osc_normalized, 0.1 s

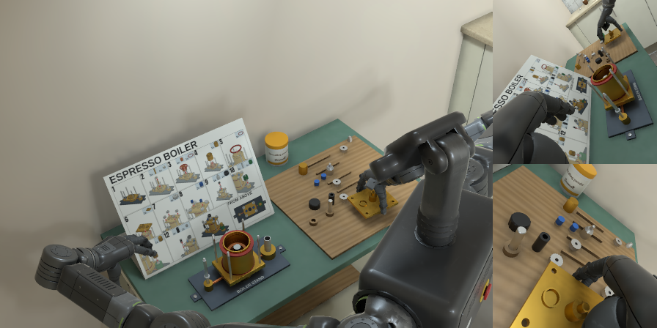R 288 -437 57, -1 1 -100, 88 -47 -1, 87, tips 15 -3 125, 24 99 126, 6 98 125, -10 41 56, -22 41 51. L 596 192 209, -4 -28 -96, 10 95 -28, 96, tips 15 12 123, 21 -106 124, 4 -106 125, -13 -107 122, -28 -104 102. Base. Camera -147 727 1281, 45 -60 -66, -83 -56 -6

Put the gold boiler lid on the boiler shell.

[0.047, 0.089, 0.062, 0.000, 0.000, 0.000, -0.49, 0.000, 0.000, 0.000, 0.000, 0.000, 0.000, 0.000, 0.000, 0.000, 0.000, 0.000, 0.000, 0.000, 0.000, 0.000, -0.002, 0.002, 0.002, 0.000, 0.000, 0.000, -1.00, 0.000, 0.000, 0.000, 0.000, 0.000, 0.000, 0.000, 0.000, 0.000, 0.000, 0.000, 0.000, 0.000, 0.000, 0.000, 0.000, 0.000, 0.000]
